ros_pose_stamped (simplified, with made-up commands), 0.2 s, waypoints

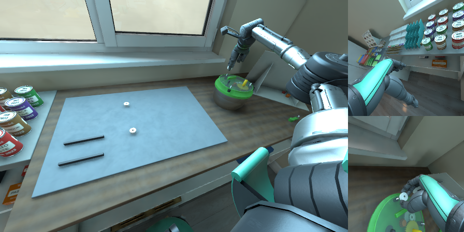R 541 -728 191, 1 -3 -100, 51 -86 3, 17, tips 14 29 125, 25 61 126, 6 61 125, -10 43 56, -22 42 51. L 389 428 212, 0 0 -100, -86 -51 0, 96, tips 15 12 123, 21 -106 124, 4 -106 125, -13 -107 122, -28 -104 102. Base. Head -35 35. Camera 160 -50 450, 54 -47 -70, -56 -82 12
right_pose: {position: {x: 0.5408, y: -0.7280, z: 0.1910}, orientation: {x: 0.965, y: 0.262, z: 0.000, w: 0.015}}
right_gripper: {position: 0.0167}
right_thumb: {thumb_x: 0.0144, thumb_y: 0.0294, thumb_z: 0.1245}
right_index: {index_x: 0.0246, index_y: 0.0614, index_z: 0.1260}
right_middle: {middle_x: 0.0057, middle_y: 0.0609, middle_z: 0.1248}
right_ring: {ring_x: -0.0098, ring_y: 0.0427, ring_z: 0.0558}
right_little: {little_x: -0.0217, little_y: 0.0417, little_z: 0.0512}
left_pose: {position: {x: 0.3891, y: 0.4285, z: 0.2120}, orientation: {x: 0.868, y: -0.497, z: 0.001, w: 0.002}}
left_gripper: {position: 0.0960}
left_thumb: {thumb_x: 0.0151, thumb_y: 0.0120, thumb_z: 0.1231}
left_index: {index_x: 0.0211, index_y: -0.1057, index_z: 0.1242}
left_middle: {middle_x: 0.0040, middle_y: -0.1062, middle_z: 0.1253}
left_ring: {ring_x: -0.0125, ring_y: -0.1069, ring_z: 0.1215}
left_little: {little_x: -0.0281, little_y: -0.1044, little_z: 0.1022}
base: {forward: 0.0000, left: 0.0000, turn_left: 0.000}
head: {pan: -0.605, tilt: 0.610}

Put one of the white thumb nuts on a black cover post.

right_pose: {position: {x: 0.5411, y: -0.7318, z: 0.1825}, orientation: {x: 0.965, y: 0.260, z: 0.000, w: 0.021}}
right_gripper: {position: 0.0018}
right_thumb: {thumb_x: 0.0174, thumb_y: 0.0454, thumb_z: 0.1205}
right_index: {index_x: 0.0219, index_y: 0.0503, index_z: 0.1221}
right_middle: {middle_x: 0.0057, middle_y: 0.0558, middle_z: 0.1228}
right_ring: {ring_x: -0.0099, ring_y: 0.0429, ring_z: 0.0554}
right_little: {little_x: -0.0211, little_y: 0.0409, little_z: 0.0519}
left_pose: {position: {x: 0.3888, y: 0.4285, z: 0.2122}, orientation: {x: 0.868, y: -0.497, z: 0.001, w: 0.002}}
base: {forward: 0.0000, left: 0.0001, turn_left: 0.000}
